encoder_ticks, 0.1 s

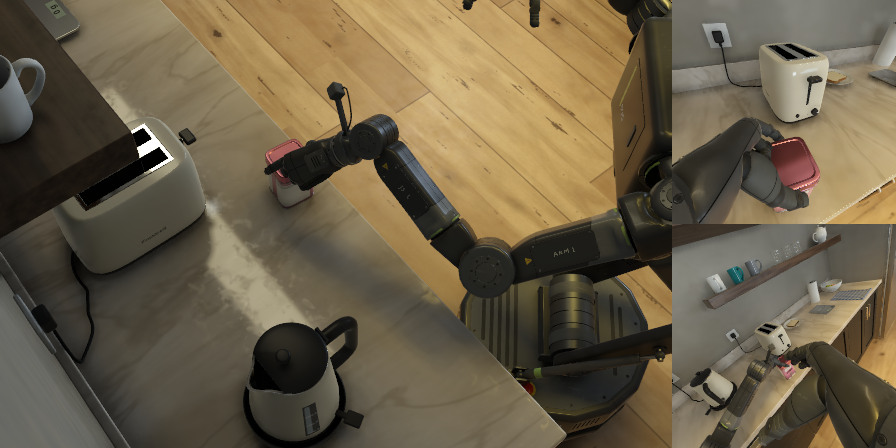R joints 108 48 -49 134 -99 85 -53, 339 -60 417, 24 81 -54, 96 -28 -1, 96, tips 15 -12 123, 21 106 124, 4 106 125, -13 107 122, -28 104 102. L joints 65 14 -48 74 20 -74 92, 692 79 108, 37 -45 -81, -78 -63 0, 55, tips 19 1 125, 17 -93 126, 6 -45 63, -10 -43 56, -22 -41 51. Torso joints 322. Camera 500 1007 1447, 6 -51 -86, -99 -12 1
3272,2599,1490,3573,922,3014,1448,96,15,-12,123,21,106,124,4,106,125,-13,107,122,-28,104,102,2782,2213,1504,2890,2272,1201,3089,55,19,1,125,17,-93,126,6,-45,63,-10,-43,56,-22,-41,51,322

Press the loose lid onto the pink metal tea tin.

3272,2598,1491,3573,922,3014,1448,96,15,-12,123,21,106,124,4,106,125,-13,107,122,-28,104,102,2789,2208,1507,2887,2275,1194,3087,56,19,2,125,17,-93,126,6,-45,63,-10,-43,56,-21,-41,52,322
